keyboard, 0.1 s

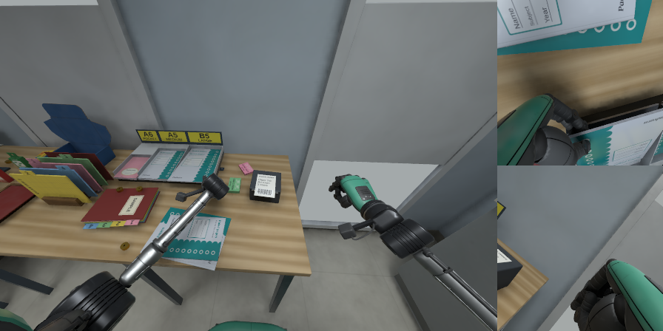R 271 408 358, -7 78 63, -9 -63 77, 0, tips 21 44 80, 18 48 124, 6 44 75, -10 40 66, -22 39 60. L -181 489 487, -40 13 91, -7 -99 11, 0, tips 15 -40 124, 24 -53 126, 7 -55 125, -10 -43 56, -22 -42 51. Base. Head 3 38. Camera 1405, 0 65 76, 100 0 0

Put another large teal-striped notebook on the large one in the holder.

L> f4 e1 l1
